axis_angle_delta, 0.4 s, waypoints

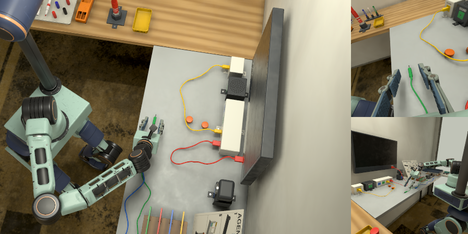R 343 261 65, -30 72 -63, 92 38 0, 52. Base. Camera 735 -241 1721, -18 32 -93, 83 56 3

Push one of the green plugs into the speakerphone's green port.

position: -0.6 0.9 -2.3; gripper: 3.1
base: 0.0 0.0 0.0
